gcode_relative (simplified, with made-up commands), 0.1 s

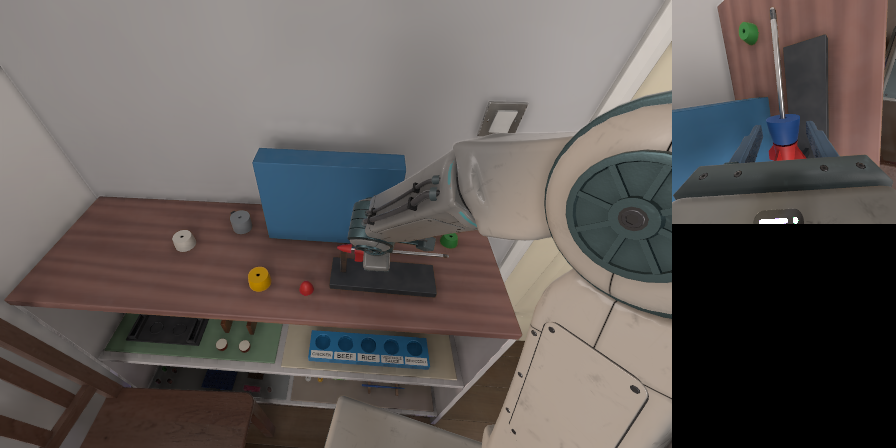R 451 210 957, 52 -4 -86, -85 -17 -50, 62. Base. Head 17 46. Camera 1 174 1493, 67 21 -72, 30 -96 0

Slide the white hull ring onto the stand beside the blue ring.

G91 G1 X-0.9 Y-0.1 Z2.9
